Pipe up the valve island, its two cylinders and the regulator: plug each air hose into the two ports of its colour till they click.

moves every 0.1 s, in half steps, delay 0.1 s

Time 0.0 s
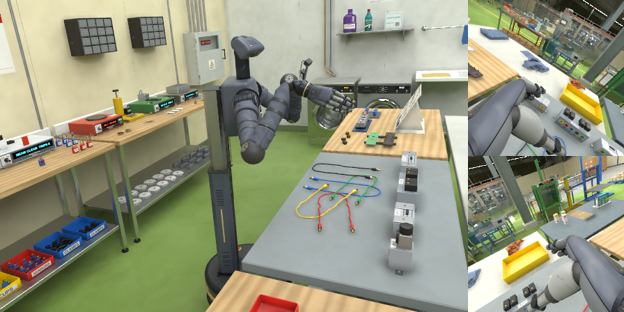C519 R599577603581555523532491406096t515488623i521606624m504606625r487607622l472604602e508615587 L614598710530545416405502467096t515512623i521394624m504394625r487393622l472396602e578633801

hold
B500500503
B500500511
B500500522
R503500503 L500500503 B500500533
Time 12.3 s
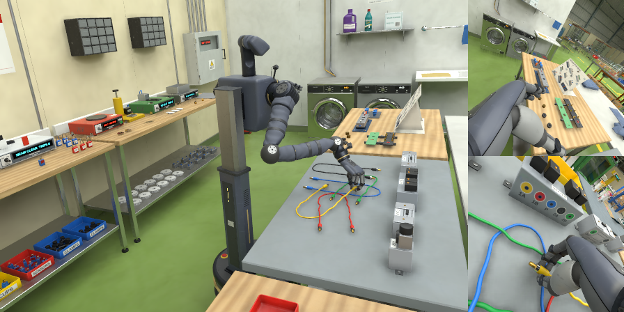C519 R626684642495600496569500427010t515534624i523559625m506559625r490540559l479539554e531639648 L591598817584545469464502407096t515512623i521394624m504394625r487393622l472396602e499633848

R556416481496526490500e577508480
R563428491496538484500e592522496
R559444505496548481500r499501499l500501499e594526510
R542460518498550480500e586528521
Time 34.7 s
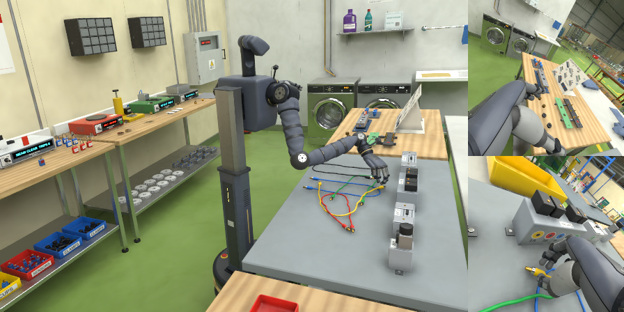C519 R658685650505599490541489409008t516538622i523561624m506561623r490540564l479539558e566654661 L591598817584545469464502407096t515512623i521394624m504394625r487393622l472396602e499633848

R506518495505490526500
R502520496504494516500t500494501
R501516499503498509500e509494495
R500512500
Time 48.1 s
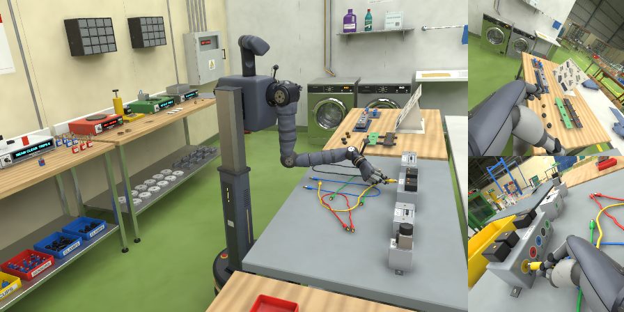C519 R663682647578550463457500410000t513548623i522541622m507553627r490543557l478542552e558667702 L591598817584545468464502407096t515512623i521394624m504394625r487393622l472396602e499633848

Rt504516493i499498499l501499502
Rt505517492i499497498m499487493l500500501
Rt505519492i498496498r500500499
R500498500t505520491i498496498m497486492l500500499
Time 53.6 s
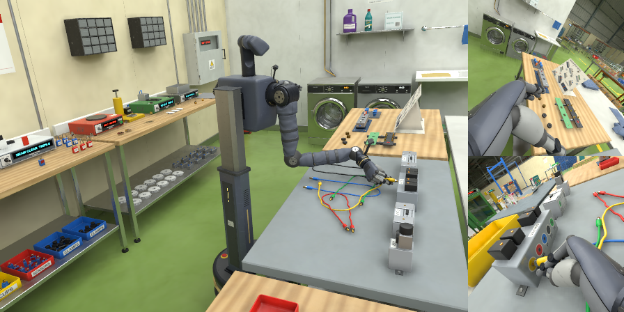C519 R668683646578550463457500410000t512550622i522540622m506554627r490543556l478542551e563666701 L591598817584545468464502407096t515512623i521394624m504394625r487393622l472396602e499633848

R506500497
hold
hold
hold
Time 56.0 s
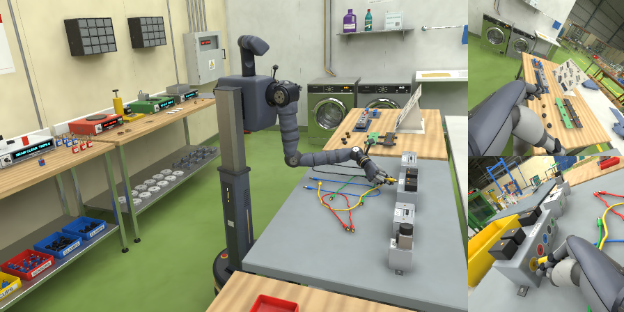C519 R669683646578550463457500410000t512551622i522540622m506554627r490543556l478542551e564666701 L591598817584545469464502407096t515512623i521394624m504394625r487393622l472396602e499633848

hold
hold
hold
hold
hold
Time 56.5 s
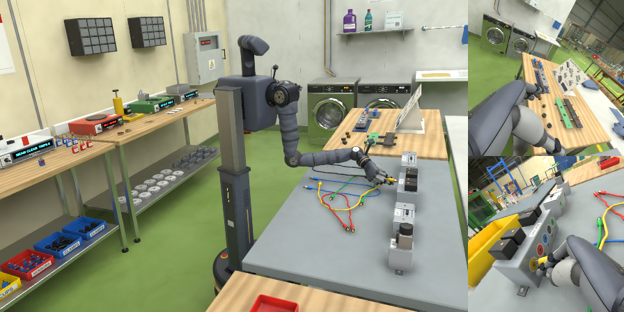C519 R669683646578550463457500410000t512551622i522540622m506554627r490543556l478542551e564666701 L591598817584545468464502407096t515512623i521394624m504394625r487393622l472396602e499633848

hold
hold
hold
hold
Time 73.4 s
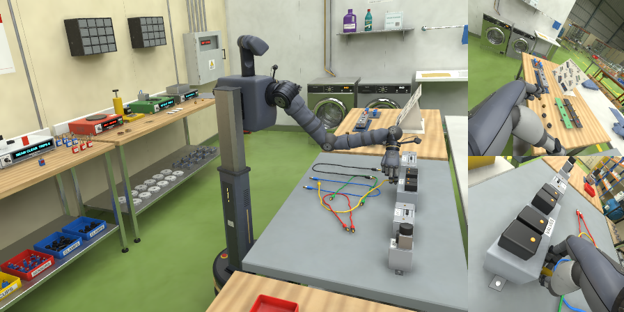C519 R670681643503600499453500412009t511535623i523559626m505559625r490543556l478542551e610648701 L590598817584544468464502407096t515512623i521394624m504394625r487393622l472396602e499633848

R496502501496498490500t500499500i500501500m500501500
R490502507487498471500t500498500i500503500m499503500
R483502511478498453500t500497500i500503500m499504500
R477502511471498442500t501494500i500507499m500506499r500499502l500499501
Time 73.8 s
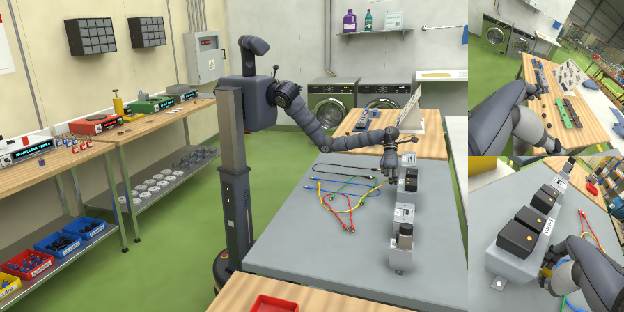C519 R670682643512599495454501411014t511533624i523561626m505562626r490543556l478542551e604652704 L591598817584545469464502407096t515512623i521394624m504394625r487393622l472396602e499633848

R476504509468498437500t503495500m501504499r500496504l501498505
R478506509466498434500i500503500m501502500r500499505l500499504
R480508508466498434500t503499500r500499503l501498504e374534514
R480508508466496434500i500499500m501500500r500501504l501499504e375526480
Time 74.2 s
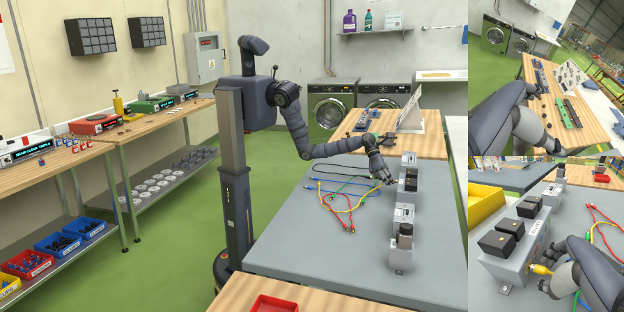C519 R666682644554580474455501410025t513527624i523568625m505567625r490540559l478540554e580663712 L591598817584545469464502407096t515512623i521394624m504394625r487393622l472396602e499633848

R484508507473496448500l501499504e405514463
R491504505490498474500t501500501r500501503l500501503e456504476
Rr500500502l500500501
Rl500500501
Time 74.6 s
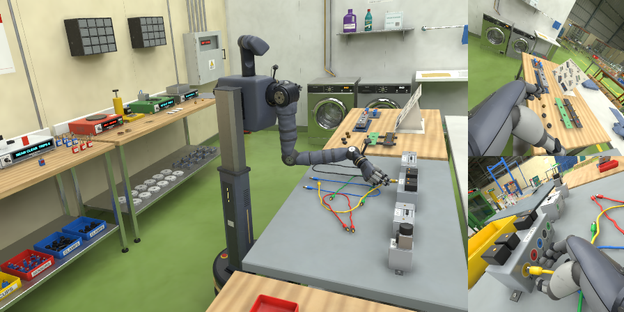C519 R664682645578550463457500409024t515527624i523567625m506567625r490541564l479539559e561667708 L591598817584545469464502407096t515512623i521394624m504394625r487393622l472396602e499633848

R503502500500500500500r500499501
Rr500499501
R499498499
Rt500506500i500495500m500496500
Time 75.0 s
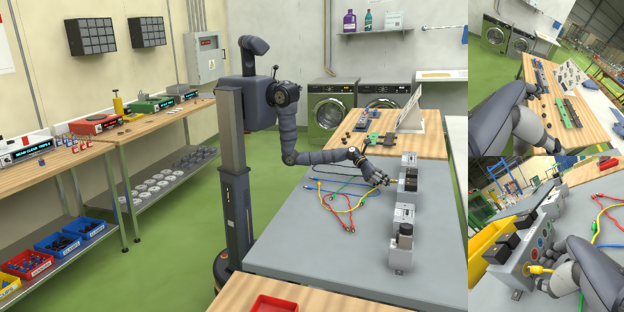C519 R664682645578550463458500409024t515527625i523567625m506567625r490541565l478539560e561667708 L591598817584545468464502407096t515512623i521394624m504394625r487393622l472396602e499633848

R499496499500502500500e499500490
R501496499t500506500i500495500m500496500e499500484
R501496499t500506500i500495500m500496500
Rt500505500i500495500m500496500
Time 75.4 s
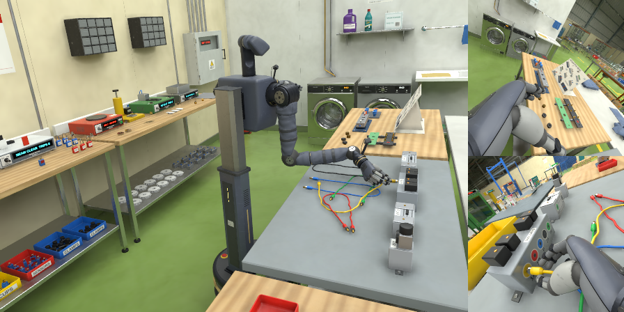C519 R664681645578550462457500410014t515533625i523562625m506563625r490540566l478539560e561667706 L591598817584545468464502407096t515512623i521394624m504394625r487393622l472396602e499633848

Rt500506500i500495500m500496501
Rt500500499i500499499m500495500
Ri500500499m500495500
Rt500504499i500498500m500499500
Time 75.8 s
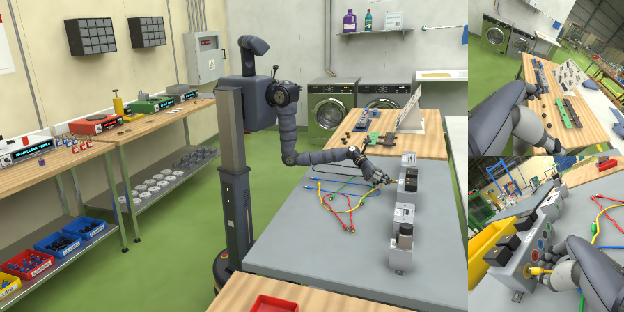C519 R664681645578550462457500410007t515536625i524558626m506558626r490540566l478539560e561667706 L591598817584545469464502407096t515512623i521394624m504394625r487393622l472396602e499633848

Rt502524492i498489497m499491495r500500499l500500499
Rt505539481i496481492m499484490r500500497l501500497
Rt504532485i497485493m499486492
Rt504529486i498486494r500500497l501501497
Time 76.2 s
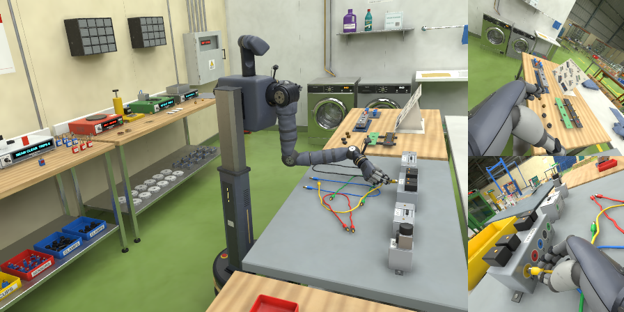C519 R664681645578550462457500410003t515539624i523556625m507558626r490540564l479539559e561667706 L591598817584545469464502407096t515512623i521394624m504394625r487393622l472396602e499633848

Rt502523490i499490496m496488494r500500497l501500497
Rt503517493i499493497m498490495l500501498
Rt502511496i499496499m499493497r500501499
Rt502506499i500498500m499496498l500501500
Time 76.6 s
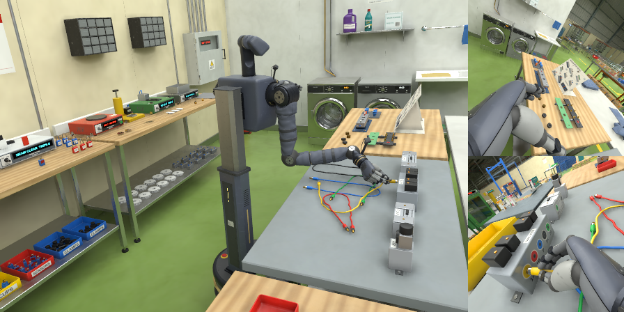C519 R664681645578550462456500410000t514541624i523554624m507558626r490540561l479539555e560667706 L591598817584545468464502407096t515512623i521394624m504394625r487393622l472396602e499633848

Rr500501501l500500501
Rt502506498r500500502l500500502
hold
R506502497t502507498i499497499m500494498
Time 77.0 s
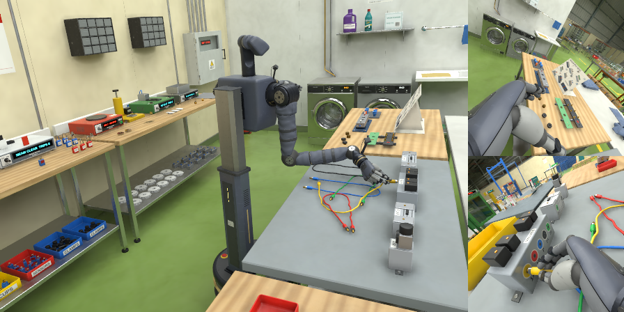C519 R664681645578550462457500410001t514541624i524555625m506559626r491541562l479540556e560667706 L591598817584545469464502407096t515512623i521394624m504394625r487393622l472396602e499633848

R510502496
R516502496
R520502495
R526502492
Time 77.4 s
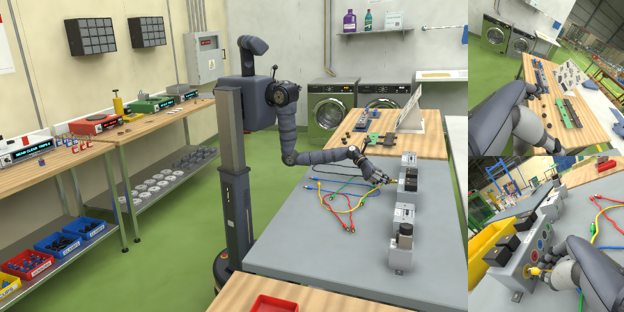C519 R664681645578550462456500410001t514541624i523554625m506558626r491541562l479540557e561667706 L590598817584544468464502407096t515512623i521394624m504394625r487393622l472396602e499633848

R530504491
R529504490
R526504490
hold
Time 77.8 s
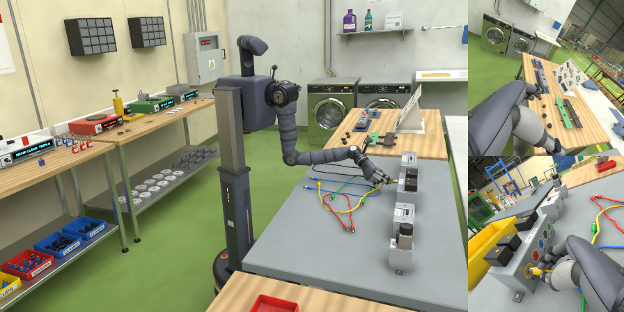C519 R665681645578550462456500410001t511541624i523554625m506560627r491541562l479540557e563667706 L590598817584544468464502407096t515512623i521394624m504394625r487393622l472396602e499633848

hold
hold
hold
hold
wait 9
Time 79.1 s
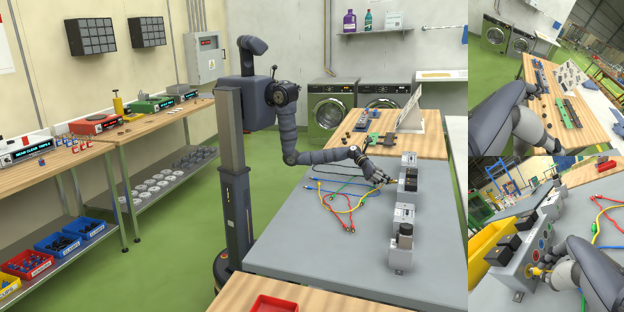C519 R665681645577551462456500410001t511541624i523554625m506560627r491541562l479540557e563667706 L590598817584544468464502407096t515512623i521394624m504394625r487393622l472396602e499633848

hold
hold
hold
hold
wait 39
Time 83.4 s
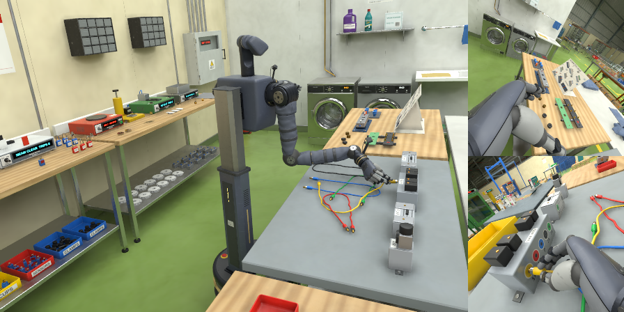C519 R665681645577551462456500410001t511541624i523554625m506560627r491541562l479540557e563667706 L590598817584544468464502407096t515512623i521394624m504394625r487393622l472396602e499633848

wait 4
R529504490
R534504490
R537506490
R539506489
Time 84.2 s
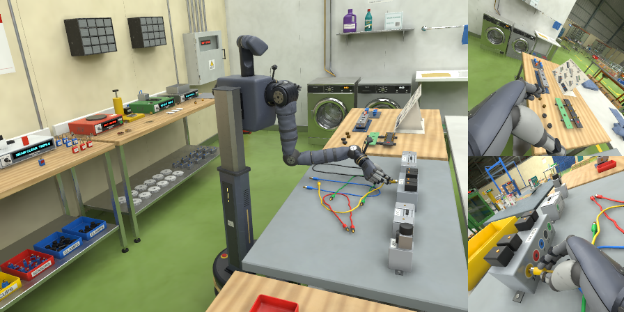C519 R665681645577551462456500410001t510541624i523554625m506561627r491541562l479540557e563667706 L590598817584544468464502407096t515512623i521394624m504394625r487393622l472396602e499633848

R537508487
hold
hold
R536504489
R536502489
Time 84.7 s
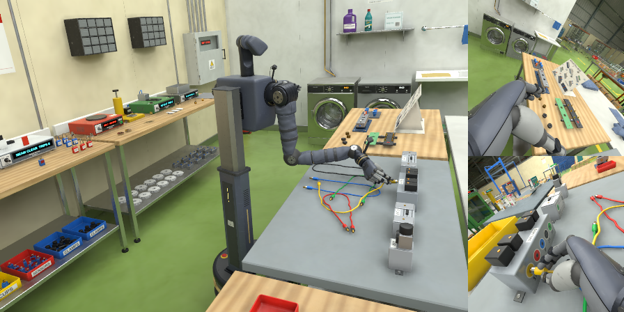C519 R666680645577551462456500410002t509541623i523554625m506562627r491541562l479540557e564666706 L589598818584544468464502407096t515512623i521394624m504394625r487393622l472396602e499633848

R536500489
R536498489
R534498490
hold
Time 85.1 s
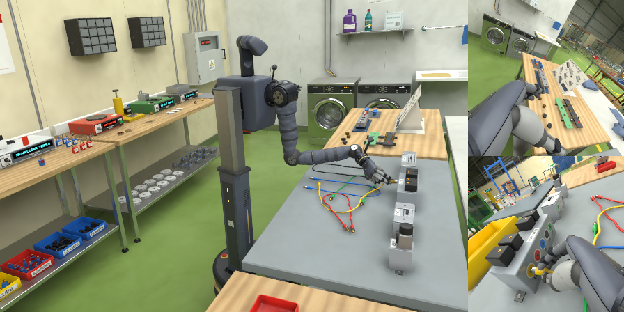C519 R666680645577551462456500410002t507541623i523553625m506563627r491541562l479540557e565666706 L589598817584544468464502407096t515512623i521394624m504394625r487393622l472396602e499633848

hold
Rt500506498m499489496
Rt497507497i500498499m499489496
Rt497506498m499492497
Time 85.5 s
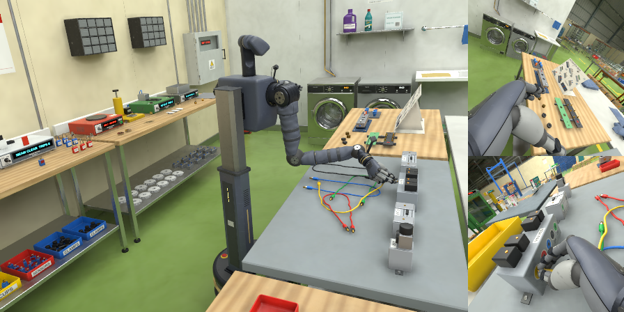C519 R670679643578550462456500410000t516542624i523553625m507562627r491541562l479540557e566666705 L591598817584545469464502407096t515512623i521394624m504394625r487393622l472396602e499633848

R503504500t500502499i500499500m500497499
R499502499t501499500i500501500m500501500
Rt501497500i500503500m500502500
Rt500496500i500504500m500503500
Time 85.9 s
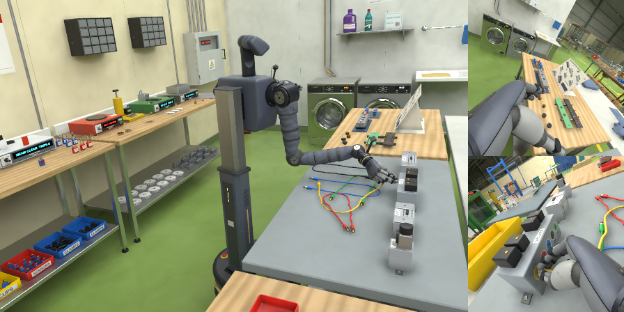C519 R669679643578550462457500410001t515542624i523552624m507563628r491541562l479540557e566666705 L591598817584545469464502407096t515512623i521394624m504394625r487393622l472396602e499633848

Rt500495500i500505500m500504499
R500500500t499486501i500511501m500507499r500500502l500500501
R489504502m500503498l500500502
R479508506t499492500i500507501m500500499l500499502
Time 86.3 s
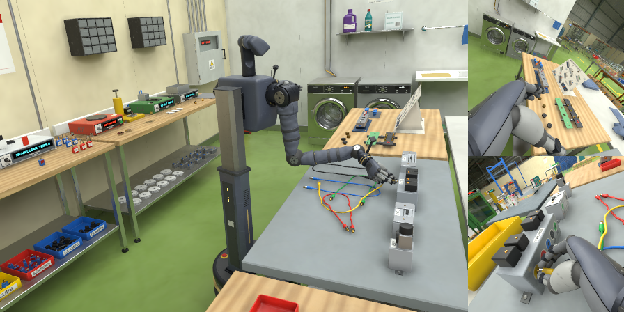C519 R669679644578550463457500410013t516535624i523559624m507568627r491541563l479540557e566666705 L591598817584545469464502407096t515512623i521394624m504394625r487393622l472396602e499633848

R473510509m499497499r500500502l500500501
R473510509i501502500l500500501e469502490
R483506505l501500501e478502485
hold
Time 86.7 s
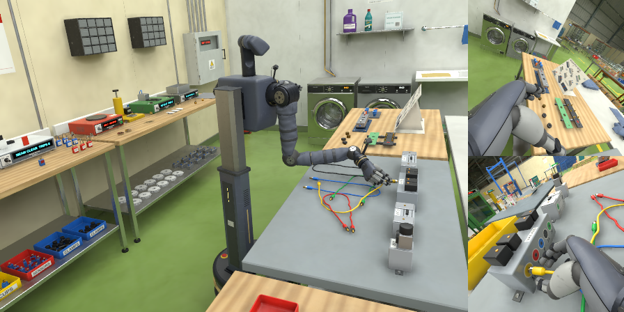C519 R664681645578550462457500410024t515527624i523566625m506567625r491541565l478540559e560667705 L591598817584545469464502407096t515512623i521394624m504394625r487393622l472396602e499633848

Rr500499500
hold
hold
hold
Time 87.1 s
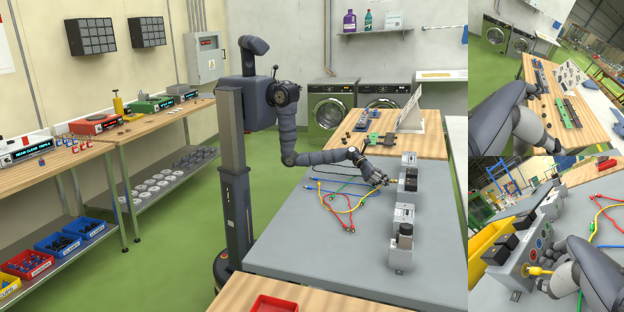C519 R664682645578550462457500410024t515527624i524567625m506567625r491540566l479539560e559667704 L591598817584545469464502407096t515512623i521394624m504394625r487393622l472396602e499633848

Rm498484497
Rm499481494
Rm499484495
hold
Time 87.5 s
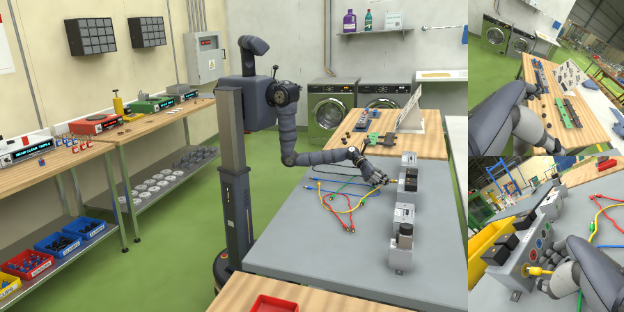C519 R664682645578550462457500410017t515527624i524567625m505552622r491540566l479539560e560667704 L591598817584545469464502407096t515512623i521394624m504394625r487393622l472396602e499633848

hold
hold
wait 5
R500500503
hold
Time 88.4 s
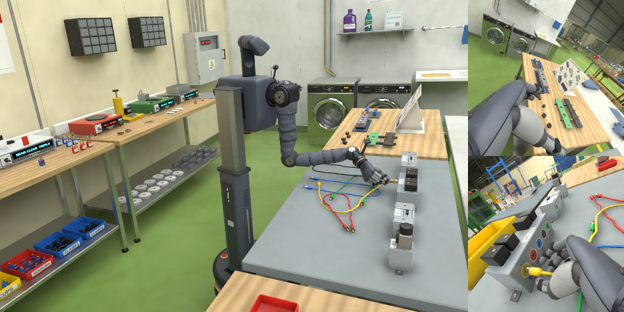C519 R664682645578550462457500410016t515527624i524567625m504550621r491540566l479539560e560667704 L591598817584545469464502407096t515512623i521394624m504394625r487393622l472396602e499633848

hold
hold
Rt501512501i497486499
Ri497481495
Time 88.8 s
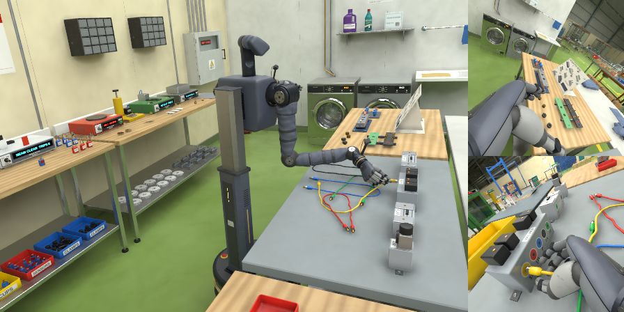C519 R664682645578550462457500410016t515527624i524567625m504550621r491540566l479539560e560667704 L591598817584545469464502407096t515512623i521394624m504394625r487393622l472396602e499633848

Rt501510500i497481494
Rt501508499i498485493
Rt501512497i498480490
Rt502517494i499479488
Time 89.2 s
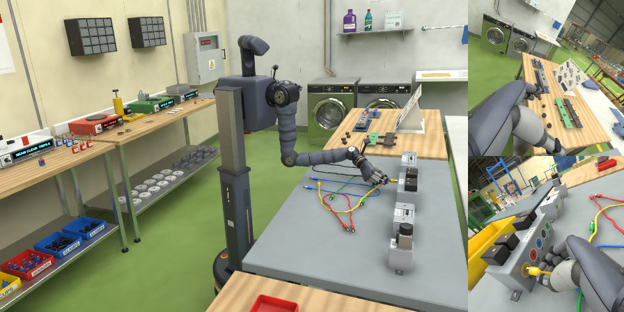C519 R663682645578550462457500410002t515534626i521553623m504549621r491540566l479539560e559667704 L591598817584545469464502407096t515512623i521394624m504394625r487393622l472396602e499633848

Rt503521492i499478487
Rt504526488i499478485
Rt505531485i498479485
hold
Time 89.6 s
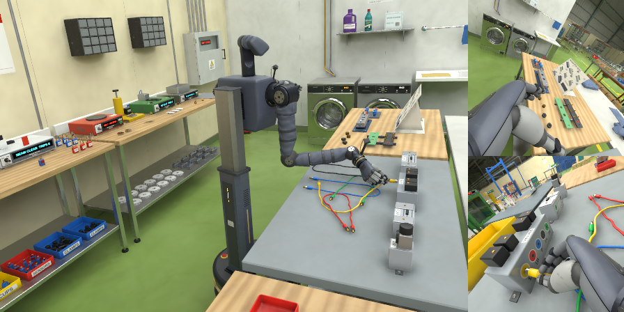C519 R663681645578550462456500410000t514533626i520546620m504549621r491540566l479539560e559667704 L591598817584545468464502407096t515512623i521394624m504394625r487393622l472396602e499633848

hold
Rt501503500i500504503
hold
hold
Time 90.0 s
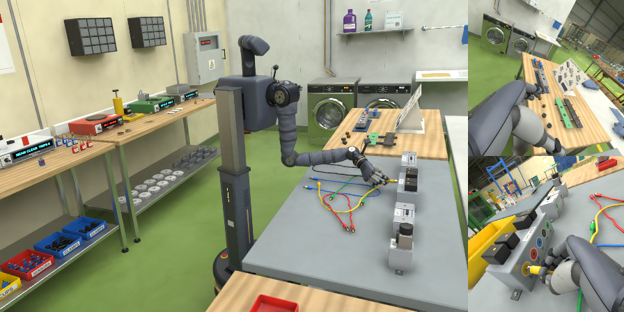C519 R664682646578550463457500410000t510539623i520541617m504552622r491540566l479539560e560667704 L591598817584545469464502407096t515512623i521394624m504394625r487393622l472396602e499634848

R499498499
R499500496
hold
hold
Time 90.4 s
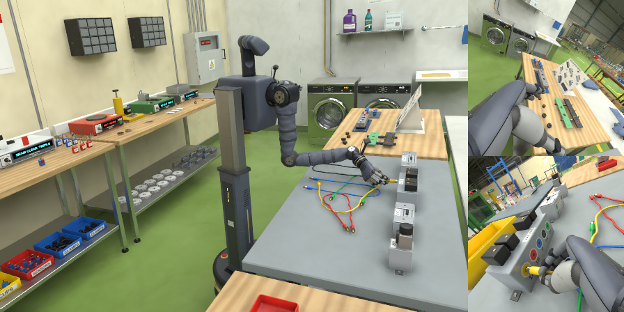C519 R663682645578550463457500410000t510537624i520542618m504551622r491540566l479539560e559667704 L591598817584545469464502407096t515512623i521394624m504394625r487393622l472396602e499633848

hold
hold
Ri500504502
Rt505505500i501507504
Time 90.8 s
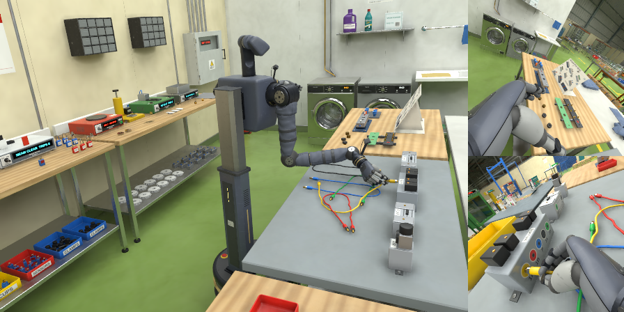C519 R663682645578550463457500410000t511537624i520542618m504551622r491540566l479539560e559667704 L591598817584545469464502407096t515512623i521394624m504394625r487393622l472396602e499633848

Rt506508499i501510505
Rt500491500i502512506m500516504
R501500499t499490499i502514506m500515503
Rt499490500i502513506
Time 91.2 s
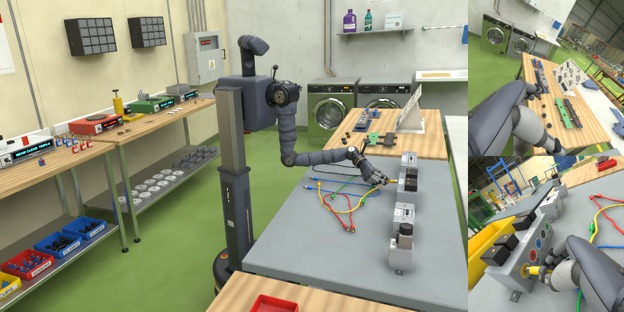C519 R663682645578550463457500410000t512537625i520545619m504555624r491540566l479539560e559667704 L591598817584545468464502407096t515512623i521394624m504394625r487393622l472396602e499633848

Rt499495500i501510504
Ri500506502
Ri499503500
Ri499499499
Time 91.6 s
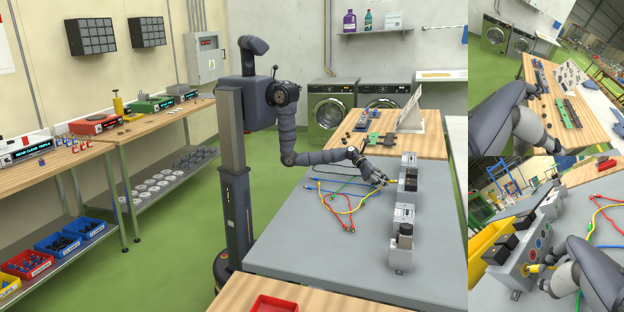C519 R663681646578550463457500410015t511528624i521549621m504567626r491540566l479539560e559667704 L591598817584545468464502407096t515512623i521394624m504394625r487393622l472396602e499633848

Ri499497498
Ri500495498
Ri500495499
hold
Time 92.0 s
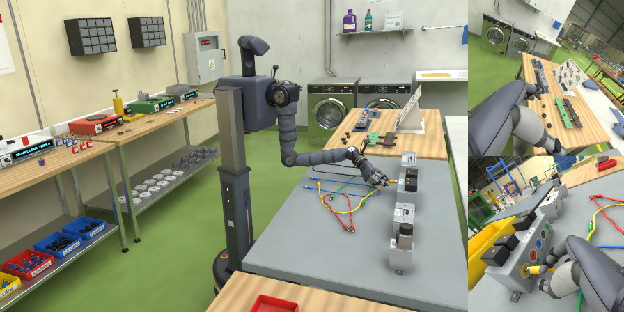C519 R663682645578550462457500410013t510527624i520545619m504567626r491540566l479539560e559667704 L591598817584545469464502407096t515512623i521394624m504394625r487393622l472396602e499634848

Ri501501501
Ri501503501
Ri501504501
Ri500506502
